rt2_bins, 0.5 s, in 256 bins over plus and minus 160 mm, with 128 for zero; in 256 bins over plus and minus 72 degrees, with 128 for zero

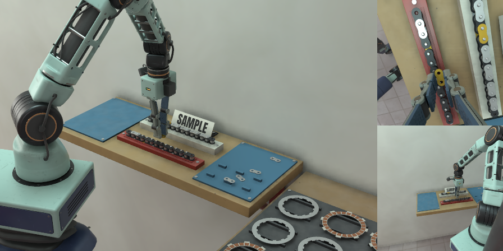R 441 -172 950, 0 -1 -100, 92 -38 0, 16. Base. Camera -1154 -693 1846, 85 23 -47, 26 -97 0

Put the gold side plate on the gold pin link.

0 135 167 121 128 128 128 231 128 128 128
